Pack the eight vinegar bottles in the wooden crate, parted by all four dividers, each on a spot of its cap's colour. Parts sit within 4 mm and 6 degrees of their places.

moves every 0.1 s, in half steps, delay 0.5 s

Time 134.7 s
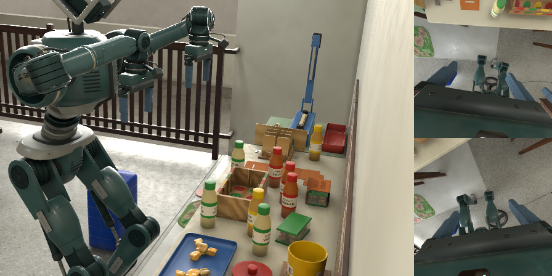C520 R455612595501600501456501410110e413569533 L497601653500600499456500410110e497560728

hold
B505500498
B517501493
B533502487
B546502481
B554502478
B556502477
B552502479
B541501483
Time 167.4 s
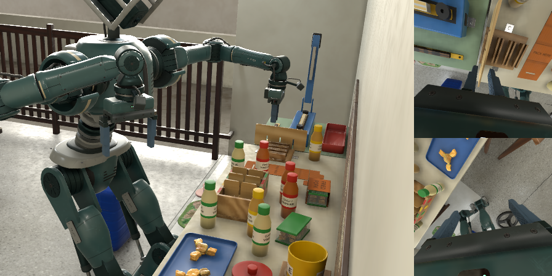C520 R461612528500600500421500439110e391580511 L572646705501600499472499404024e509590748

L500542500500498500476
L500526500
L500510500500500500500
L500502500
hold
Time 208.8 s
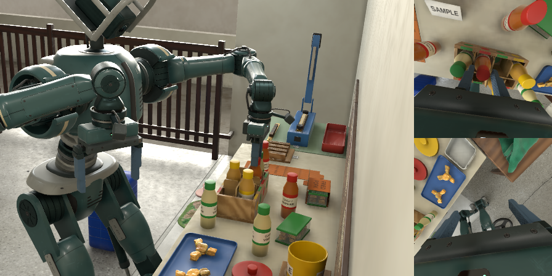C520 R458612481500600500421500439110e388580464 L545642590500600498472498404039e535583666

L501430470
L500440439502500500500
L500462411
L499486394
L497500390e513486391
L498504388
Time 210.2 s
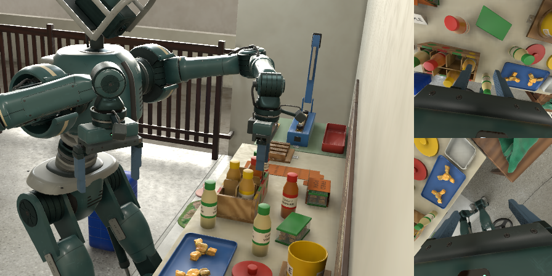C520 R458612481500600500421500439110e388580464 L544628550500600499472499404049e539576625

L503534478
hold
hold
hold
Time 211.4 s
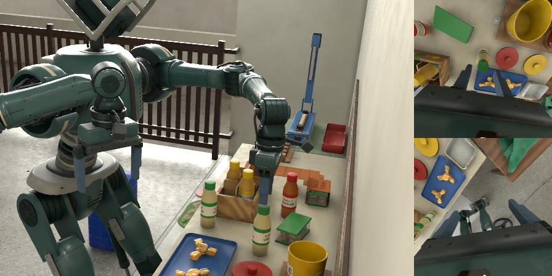C520 R458612481500600500421500439110e388580464 L544637520500600499472500404049e528582594

hold
hold
L500502500500500500495
L500488500
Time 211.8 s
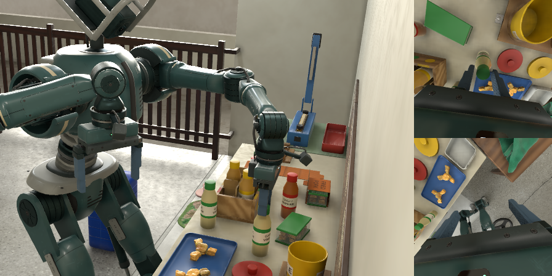C520 R458612481500600500421500439110e388580464 L544644520500600500472500404034e528586594

L500464500
L500432498
L500406498
L500390498
L500386500500498500500
L500390510
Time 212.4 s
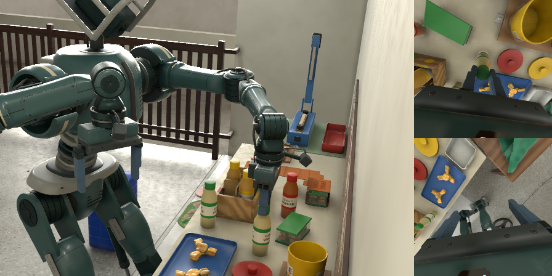C520 R458612481500600500421500439110e388580464 L544644520500600500472500404028e528586594

L500396528
L499416557
L496444586e538462589
L495470607
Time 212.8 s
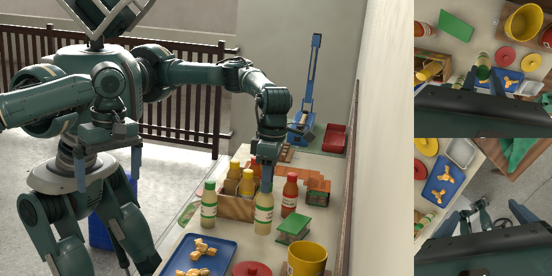C520 R458612481500600500421500439110e388580464 L544626520500600500472500404027e526577593

L494490614
L494498614
L494502612
L494502612
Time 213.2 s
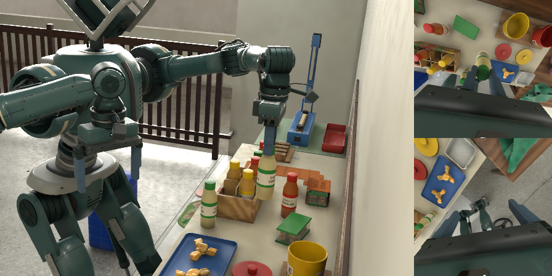C520 R458612481500600500421500439110e388580464 L544605526501600499473500404028e527566598

L494504614
L494512602
L495526580
L496530550e496512552
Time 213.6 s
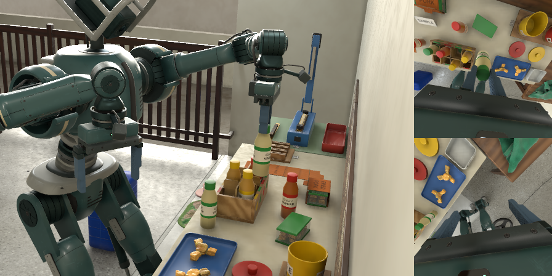C520 R458612481500600500421500439110e388580464 L543601549501600499473499404028e535564622

L498516522
hold
hold
hold
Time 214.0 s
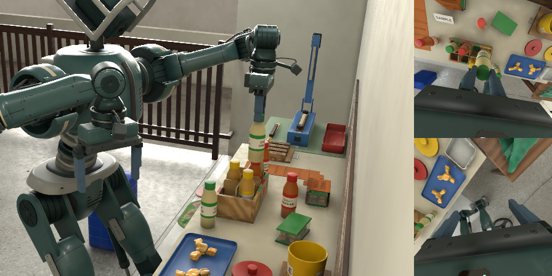C520 R458612481500600500421500439110e388580464 L541602572501600499473499404028e537567645

L500528498
L501556496
L500564498
L500556500
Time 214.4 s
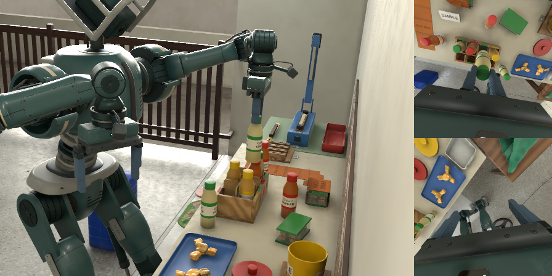C520 R458612481500600500421500439110e388580464 L541606578500600499473500404028e536568652

L500546502
L500542500
L498548500
L498562500
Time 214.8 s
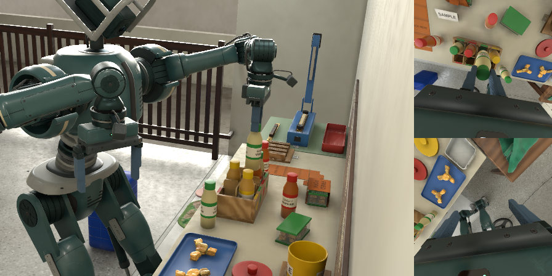C520 R458612481500600500421500439110e388580464 L541613578500600500473500404028e537571652

L498572500500502502500
L500574500e503528505
L500558502e502518502
L500538502
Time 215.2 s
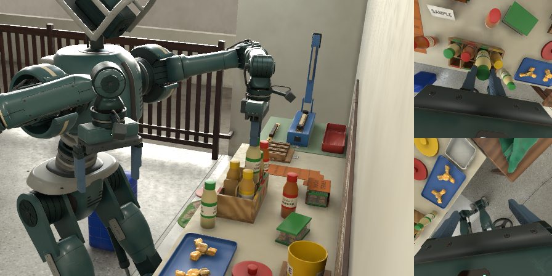C520 R458612481500600500421500439110e388580464 L541625578501600500473500404028e538577653

L500518500
hold
hold
L500500500500500498511
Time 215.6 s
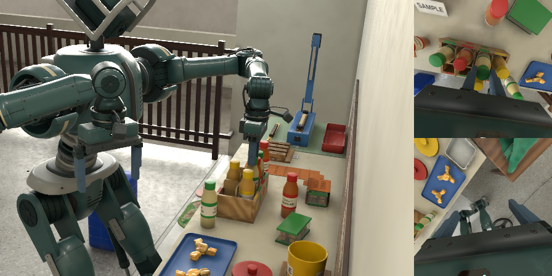C520 R458612481500600500421500439110e388580464 L541639578500600499472499404028e539581653

hold
hold
hold
hold
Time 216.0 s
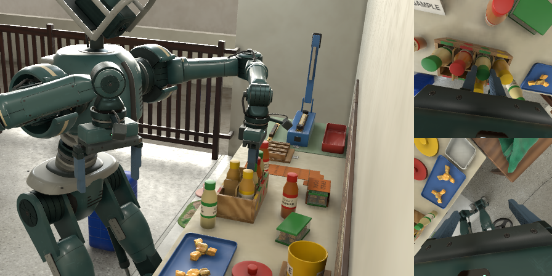C520 R458612481500600500421500439110e388580464 L541642578500600500472499404028e539583653

hold
L500476500
L504450499500500502510
L521434493
L543438487500500500500
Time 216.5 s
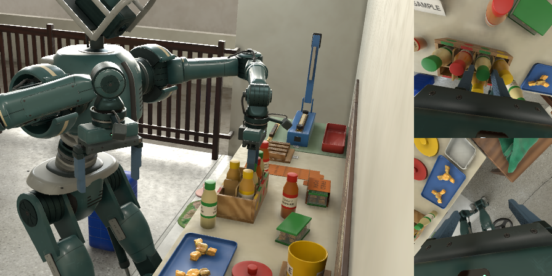C520 R458612481500600500421500439110e388580464 L541642578500600500472500404039e539583653

L566460478
L584486471
L594506471
L590518472e506506450
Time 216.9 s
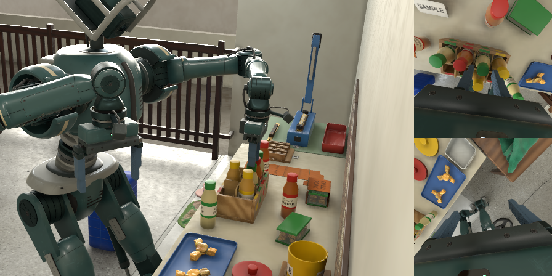C520 R458612481500600500421500439110e388580464 L542635578500600499472499404045e539581653

L566532480e504510462
L536542488e501514482
L517532497
hold
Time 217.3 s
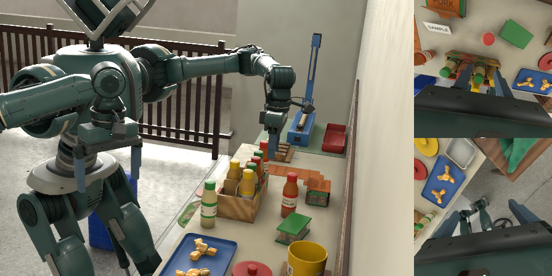C520 R458612481500600500421500439110e388580464 L556628573499600499472499404049e539578647

L500502500
hold
hold
hold
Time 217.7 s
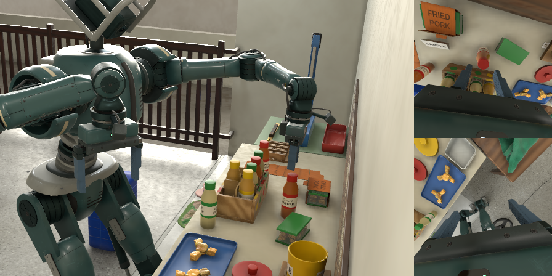C520 R458612481500600500421500439110e388580464 L568635569500600500472499404049e540581640

L500518500
L500538500
L502544500498498500500
L502536500498498500475
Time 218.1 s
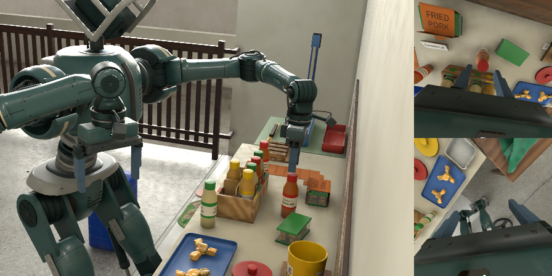C520 R458612481500600500421500439110e388580464 L568635569500600499472499404049e540581639

L500522500
L498510500
L500502500
hold
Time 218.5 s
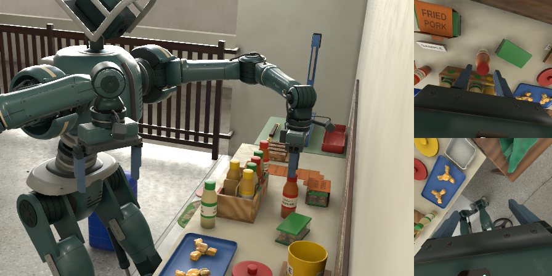C520 R458612481500600500421500439110e388580464 L569641569500600499472499404049e541583639

hold
hold
L500500500500500500495
hold
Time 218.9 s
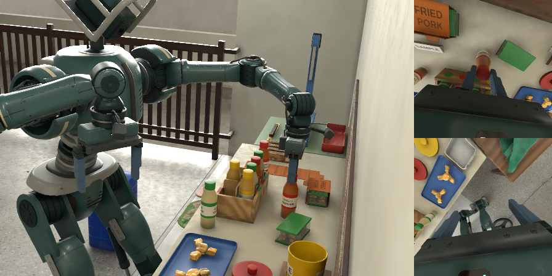C520 R458612481500600500421500439110e388580464 L569644569500600499473499404028e541585640

hold
L500476500
L500450500
L500418498
L500402498
L502390498
L498390500502500498500
